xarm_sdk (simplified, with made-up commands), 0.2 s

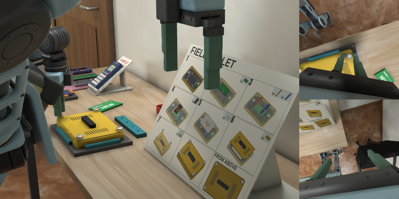R 365 -404 1101, -1 -1 -100, 0 -100 1, 110. L 350 342 823, 0 1 -100, 50 86 0, 28. Base. Camera 21 -1011 1283, 40 87 -31, 90 -43 -3
right.set_servo_cartesian([364.6, -403.9, 1101.5, 179.7, 0.5, -0.1])
right.set_gripper_position(850)
left.set_servo_cartesian([349.8, 342.2, 822.5, 179.8, -0.4, 149.8])
left.set_gripper_position(215)
base.move(0.0, 0.0, 0.0)

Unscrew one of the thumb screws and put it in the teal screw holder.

right.set_servo_cartesian([364.5, -403.9, 1101.6, 179.7, 0.5, -0.1])
left.set_servo_cartesian([349.9, 342.5, 814.0, 179.8, -0.4, 149.9])
